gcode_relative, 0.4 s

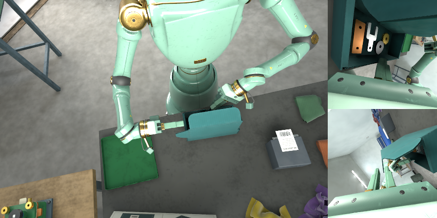R 471 -161 191, 6 100 -5, -31 -3 -95, 15. L 385 3 74, 16 -76 -64, -5 -65 76, 0. Base. Camera 737 -170 941, -42 -5 -91, 18 97 -14

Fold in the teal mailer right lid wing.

T1 G91 G1 X36.0 Y-18.7 Z-35.5 A-16.9 B-10.8 C3.0 S4.9
